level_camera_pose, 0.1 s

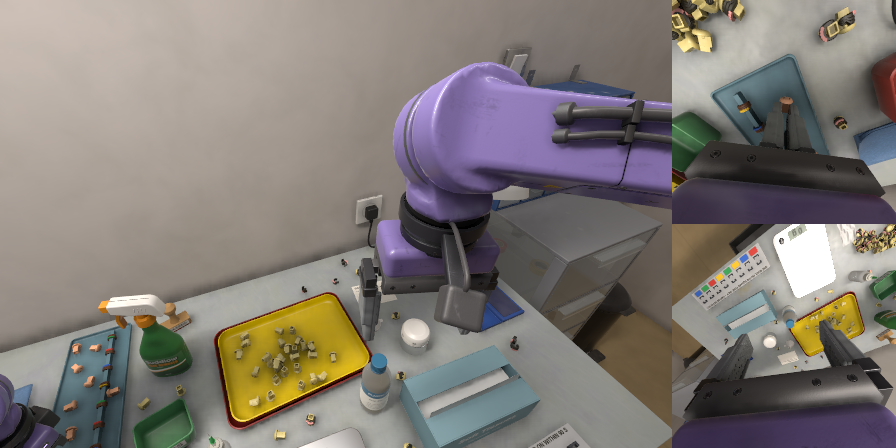R 87 292 212, 0 100 0, -100 0 -7, 94. L -466 635 175, 0 100 0, -98 0 20, 9. Base. Camera 668, 0 60 80, 100 0 0
R522573303500600500400500493094 L384659294500600500402500520009 B500500500

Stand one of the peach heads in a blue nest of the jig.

L386653295500600500402500520007
